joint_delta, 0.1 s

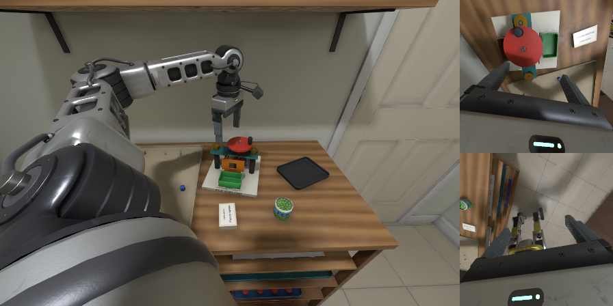R joints 138 45 -107 107 -53 97 -120, 361 -181 365, 0 0 -100, 0 -100 0, 110. L joints 119 82 -112 95 -86 97 -53, 386 473 208, -1 0 -100, -91 -41 0, 104. Torso joints 447. Base. Head 53 37. Camera 92 70 495, 48 64 -60, 80 -60 0

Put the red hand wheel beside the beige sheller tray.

R500500500500501501500500 L508432475436526479496500 E499500
